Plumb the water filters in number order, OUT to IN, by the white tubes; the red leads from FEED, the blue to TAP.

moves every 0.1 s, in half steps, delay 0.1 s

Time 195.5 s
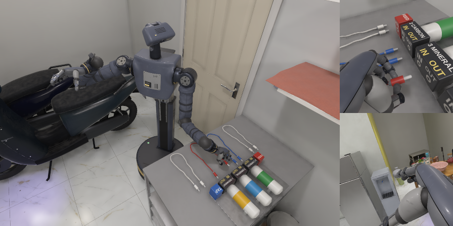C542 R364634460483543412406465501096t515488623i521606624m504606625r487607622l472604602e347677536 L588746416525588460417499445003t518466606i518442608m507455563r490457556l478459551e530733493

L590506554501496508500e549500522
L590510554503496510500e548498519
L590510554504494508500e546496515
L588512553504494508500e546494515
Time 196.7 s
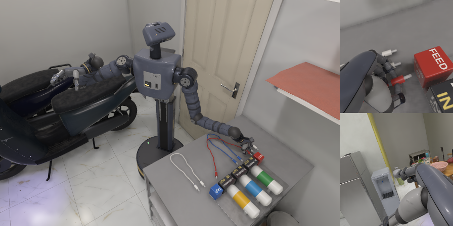C542 R365634460483543412406465501096t515488623i521606624m504606625r487607622l472604602e347677536 L630753438518591463421491440003t518467606i518442608m507456563r490457556l478459551e551731500

hold
hold
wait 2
L502498497502502501500
L504498495503504502500
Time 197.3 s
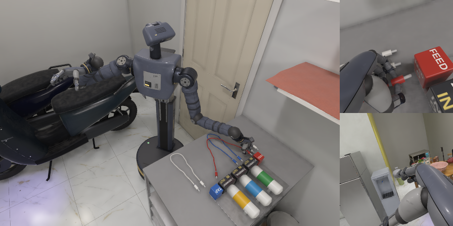C542 R365634460483543412406465501096t515488623i521606624m504606625r487607622l472604602e347677536 L630753438517591464420491440003t518467606i518442608m507456563r490457556l478458552e551731500

L505498494503506502500
L503500492503506502500
L504500495503506502500
L504498495503506502500
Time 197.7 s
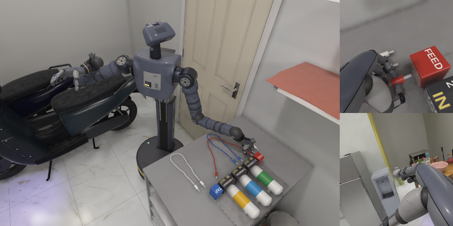C542 R365634460483543412406465501096t515488623i521606624m504606625r487607622l472604602e347677536 L631752437514593465418491443003t518467606i518442608m507456563r490457556l478458552e553731499

L505498494
L505500491
L506500489
L507500490
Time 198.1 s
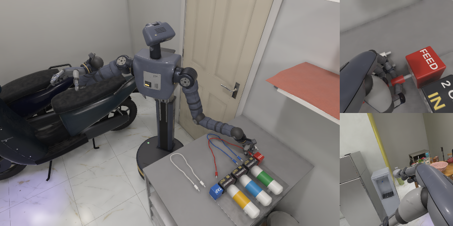C542 R365634460483543412406465501096t515488623i521606624m504606625r487607622l472604602e347677536 L632752435513593466417491444003t518467606i518442608m507456563r490457556l478458552e555730497

hold
hold
Lt500496498i501506497
Li501505497
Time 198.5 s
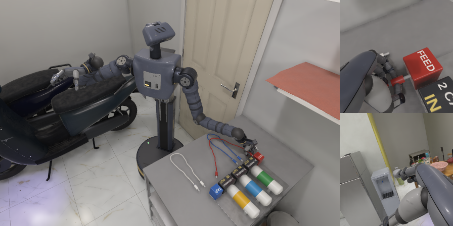C542 R365634461483543412406465501096t515488623i521606624m504606625r487607622l472604602e347677536 L632752435513593466417491444003t518467606i518442608m507456563r490457556l478458552e555730497

hold
hold
L504500495500492500500t500495498i501506497r500500501
L505500491502486501500t500492496i502509495m500500501
